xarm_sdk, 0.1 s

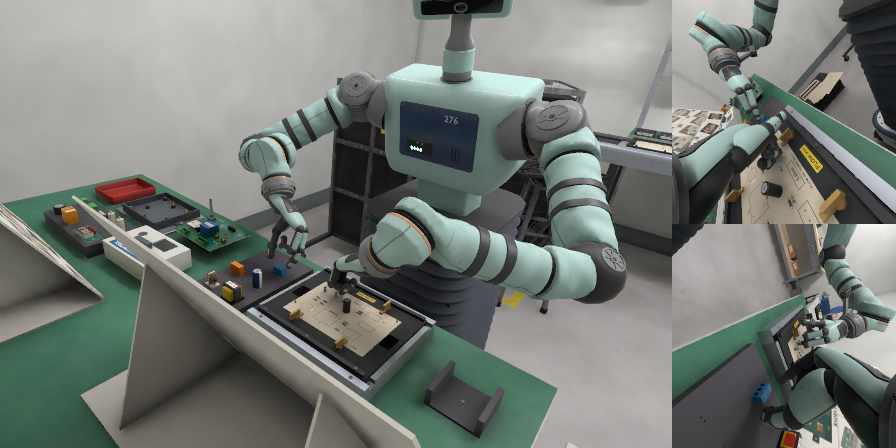R 512 -82 47, 45 0 -89, 0 100 0, 22, tips 13 15 105, 13 63 105, 5 37 62. L 508 84 32, 0 -1 -100, 3 100 -1, 0, tips 54 -81 67, 19 -43 63, 4 -43 66. Camera 972 413 448, -70 -56 -43, -65 76 7
right.set_servo_cartesian([511.9, -82.0, 47.4, 180.0, 26.8, -179.9])
right.set_gripper_position(234)
right.move_thumb(12.7, 15.1, 104.8)
right.move_index(12.7, 62.9, 105.3)
right.move_middle(5.3, 36.8, 62.4)
left.set_servo_cartesian([507.9, 84.4, 31.8, -179.7, 0.0, 178.4])
left.set_gripper_position(0)
left.move_thumb(54.0, -80.8, 67.3)
left.move_index(18.8, -42.6, 62.7)
left.move_middle(4.2, -43.2, 65.6)

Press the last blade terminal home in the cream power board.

right.set_servo_cartesian([512.0, -82.0, 47.4, 180.0, 26.8, -179.9])
right.set_gripper_position(235)
right.move_thumb(13.0, 15.0, 104.6)
right.move_middle(5.3, 36.9, 62.6)
left.set_servo_cartesian([508.0, 84.7, 27.2, -179.7, 0.1, 178.4])
left.move_thumb(54.0, -80.8, 67.2)
left.move_index(18.8, -42.6, 62.6)
left.move_middle(4.2, -43.1, 65.2)
